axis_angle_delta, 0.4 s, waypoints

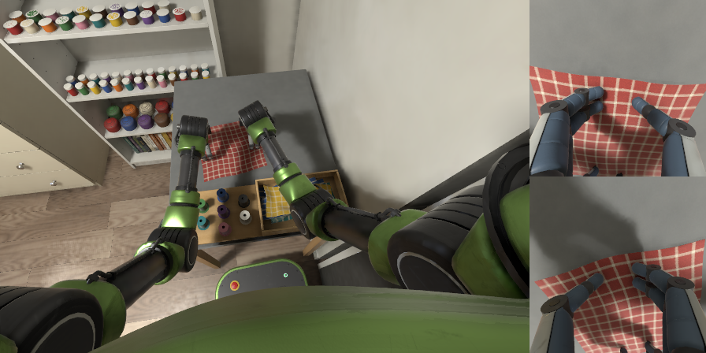R 646 -69 18, 0 0 -100, -100 4 0, 39, tips 0 -29 146, 12 28 147, -12 28 147. L 630 122 17, -1 0 -100, 99 12 -1, 39, tips 0 29 145, 12 -28 146, -12 -28 147. Base. Camera 95 -11 808, 43 -8 -90, -18 -98 0

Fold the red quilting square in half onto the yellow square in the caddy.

right position: -0.1 -0.1 -0.6; rotation: 0.00 0.94 -0.35 0.1; gripper: 4.0; thumb: 0.0 0.0 0.0; index: 0.0 0.0 0.0; middle: 0.0 0.0 0.0
left position: -0.1 0.0 -0.5; rotation: 0.08 1.00 -0.05 0.1; gripper: 4.0; thumb: 0.0 0.0 0.1; index: 0.0 -0.1 0.0; middle: 0.0 0.0 0.0
base: 0.0 0.0 0.0
